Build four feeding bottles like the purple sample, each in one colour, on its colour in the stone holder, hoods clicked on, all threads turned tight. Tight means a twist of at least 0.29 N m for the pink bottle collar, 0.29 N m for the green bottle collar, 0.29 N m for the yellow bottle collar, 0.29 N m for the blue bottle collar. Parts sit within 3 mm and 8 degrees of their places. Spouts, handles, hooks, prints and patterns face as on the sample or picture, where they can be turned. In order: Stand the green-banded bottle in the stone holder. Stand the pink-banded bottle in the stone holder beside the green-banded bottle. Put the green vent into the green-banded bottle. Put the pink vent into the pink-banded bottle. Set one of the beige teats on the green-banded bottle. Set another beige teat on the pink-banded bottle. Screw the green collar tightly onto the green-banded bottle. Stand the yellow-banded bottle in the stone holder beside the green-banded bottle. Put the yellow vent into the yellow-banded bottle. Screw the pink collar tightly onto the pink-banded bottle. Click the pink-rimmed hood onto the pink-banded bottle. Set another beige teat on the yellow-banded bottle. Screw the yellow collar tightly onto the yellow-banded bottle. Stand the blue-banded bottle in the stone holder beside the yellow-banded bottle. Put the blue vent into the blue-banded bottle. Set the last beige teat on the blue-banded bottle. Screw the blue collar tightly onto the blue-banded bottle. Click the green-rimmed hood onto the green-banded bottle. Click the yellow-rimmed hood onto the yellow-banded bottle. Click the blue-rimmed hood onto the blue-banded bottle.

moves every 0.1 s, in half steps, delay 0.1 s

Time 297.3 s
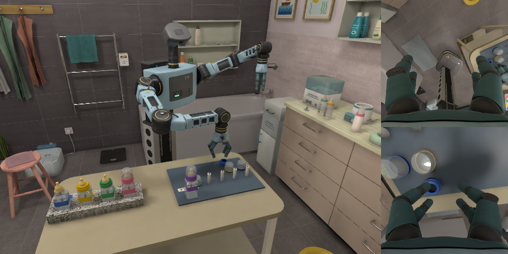C526 R540673525499600500401499486049t519468631i519532631m481532631r481468631e467615502 L607602606500600500478500402112t519566631i519434631m481434631r481566631e580574673

R525546513
R509530505499498498500
hold
hold
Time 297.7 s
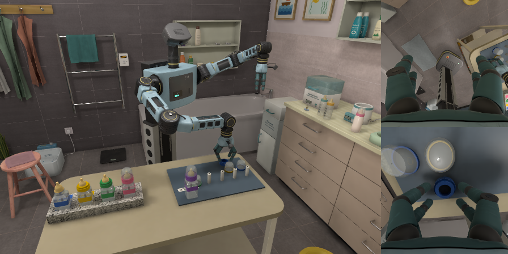C526 R547681528499600500401499483049t519468631i519532631m481532631r481468631e474618507 L606602606500600500478500402112t519566631i519434631m481434631r481566631e580574673

hold
R497500499
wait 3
R495500498
hold
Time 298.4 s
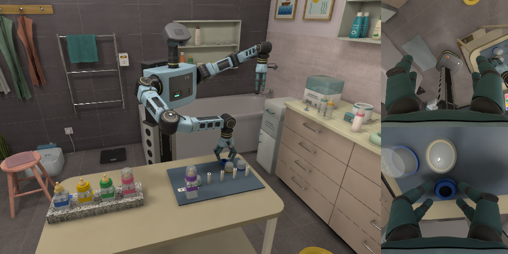C526 R547682528500600500401500483049t519468631i519532631m481532631r481468631e474619507 L606602606500600500478500402112t519566631i519434631m481434631r481566631e580574673

hold
hold
R497498499
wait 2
R496506500
R496516502
